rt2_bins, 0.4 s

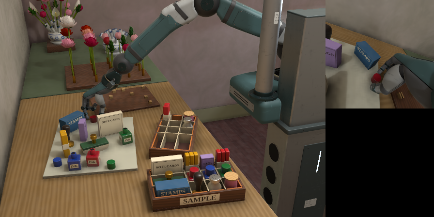R 250 690 28, -18 11 -98, 54 84 0, 22, tips 15 21 124, 15 73 126, 6 43 74. Base. Camera -974 740 637, 87 -23 -44, -26 -96 -2

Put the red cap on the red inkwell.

0 128 128 128 128 128 128 226 128 135 128 128 121 128 128 128 128 128 128 128
